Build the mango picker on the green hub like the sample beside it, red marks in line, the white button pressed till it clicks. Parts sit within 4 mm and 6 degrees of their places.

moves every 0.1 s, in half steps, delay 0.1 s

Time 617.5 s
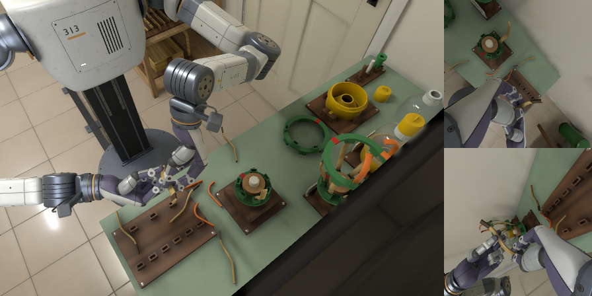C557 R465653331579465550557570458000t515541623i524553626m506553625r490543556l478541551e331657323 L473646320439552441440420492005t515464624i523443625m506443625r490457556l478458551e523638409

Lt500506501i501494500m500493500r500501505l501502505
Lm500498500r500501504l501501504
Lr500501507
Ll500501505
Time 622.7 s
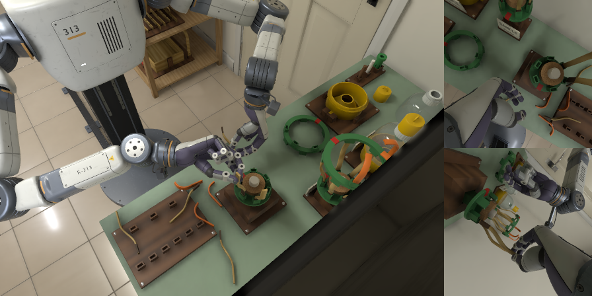C557 R507648326573499431569500573000t515541623i524552626m506553625r490543556l478541551e378657316 L510678362434565463429430502016t515469624i524437625m507437625r490460566l478461559e536646461

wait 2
R498502500502498500500
R498504500
R500506500502498498500
R500508500
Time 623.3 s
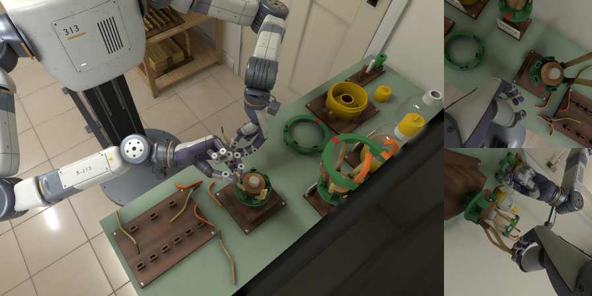C557 R507649326573500432568499573000t515541623i524552626m506553625r490543556l478541551e378657316 L510678362434565463429430502016t515469624i524437625m507437625r490460566l478461559e536646461

R500508500
R500508500
R500510500
R500510502
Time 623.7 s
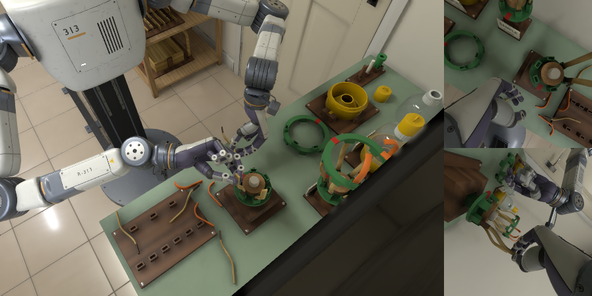C557 R507651326574500432568498574000t515541623i524552626m506553625r490543556l478541551e377659317 L510678362434565463429430502016t515469624i524437625m507437625r490460566l478461559e536646461

R500510500i491468480
R500512500
R500512500
R500512500
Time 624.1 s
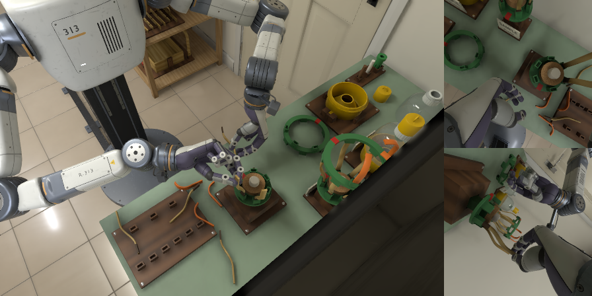C557 R507653326574500432568498574000t515541623i524552626m506553625r490543556l478541551e377661318 L510678362434565463429430502016t515469624i524437625m507437625r490460566l478461559e536646461

R500512500
R500512500
R500510500
R500508500
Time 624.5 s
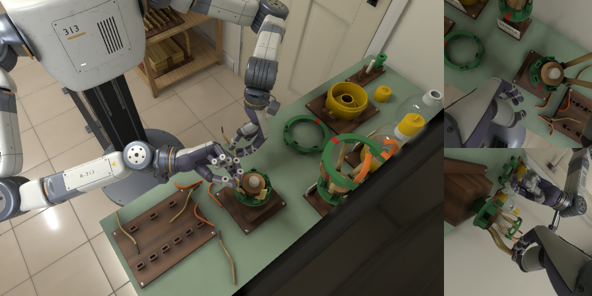C557 R507655326574500432568498574000t515541623i524552626m506553625r490543556l478541551e377663319 L510678362434565463429430502016t515469624i524437625m507437625r490460566l478461559e536646461

R500506500
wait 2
Rt508544471i492472483m497476484
Rt503521491i497487494m499489494
Rt500499500i500501500m500501500
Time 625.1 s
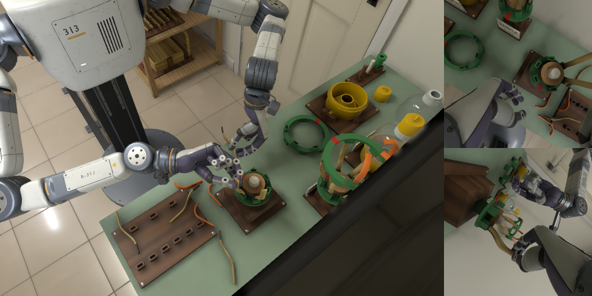C557 R507656326574500432568498574000t515541623i524552626m506553625r490543556l478541551e377663319 L510678362434565463429430502016t515469624i524437625m507437625r490460566l478461559e536646461

Rt500498500i500503500m500503500
Rt500496500i500505500m500505500
Rt500492500i499510499m500508500r500498504l500500502
Rt500492500l500499503
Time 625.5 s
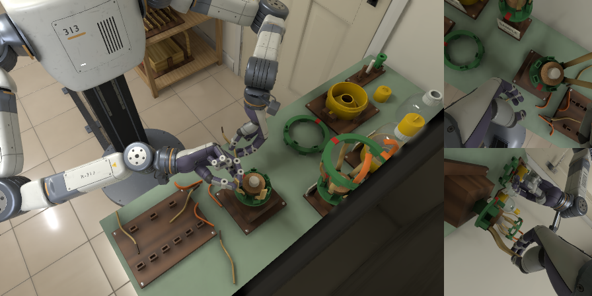C557 R507656326574500432568498574003t515537624i524556626m507556625r490543556l478541551e377663319 L510678362434565463429430502016t515469624i524437625m507437625r490460566l478461559e536646461

Rt500496501i500505500r500498507l501498506
Rl500499504
hold
Ri500499500r500500502l500500502
